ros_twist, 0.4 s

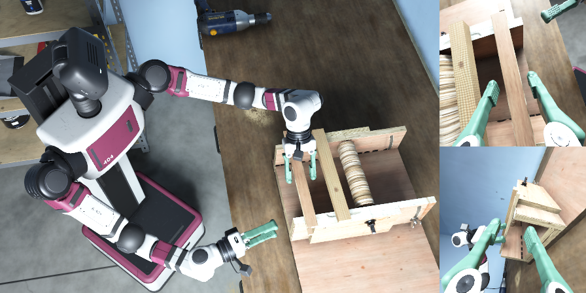R 603 70 164, 49 87 0, 0 0 -100, 46. L 583 254 179, 37 -36 -85, -71 -71 0, 54. Camera 814 -344 1407, -34 38 -86, 80 60 -5

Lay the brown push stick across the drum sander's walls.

right_twist: {linear: {x: 0.000, y: 0.000, z: 0.000}, angular: {x: 0.00, y: 0.00, z: 0.00}}
right_gripper: {position: 0.046}
left_twist: {linear: {x: -0.009, y: 0.009, z: 0.018}, angular: {x: 0.00, y: 0.00, z: 0.00}}
left_gripper: {position: 0.055}
